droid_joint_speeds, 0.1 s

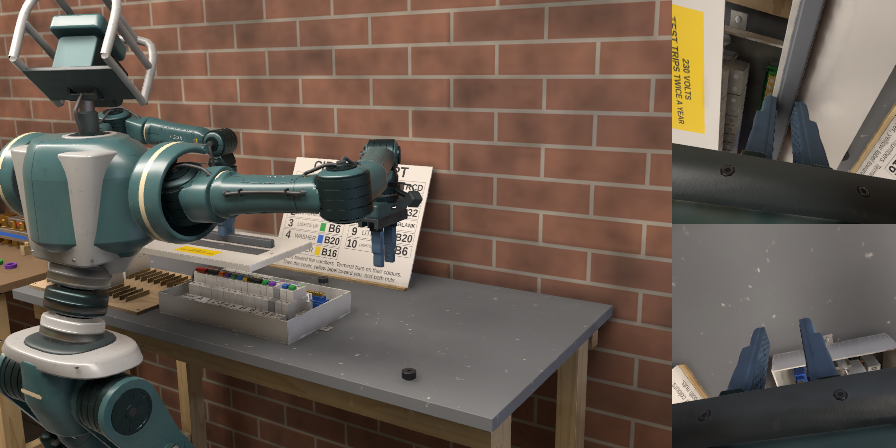R joints 117 83 -113 109 -86 93 -65, 382 -426 144, 0 0 -100, -100 0 0, 30. L joints 103 21 -98 104 -79 84 -7, 401 27 145, 0 0 -100, 100 2 0, 16. Torso joints 411. Base. Camera -883 -1242 569, 78 58 -23, 59 -81 -3

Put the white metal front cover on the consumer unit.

[0.00, 0.00, 0.00, -0.01, 0.00, 0.00, 0.00, 0.73, -0.03, -0.69, 0.08, -0.29, 0.03, -0.02, 0.40, 0.92, 0.000, 0.000, 0.000, 0.00]
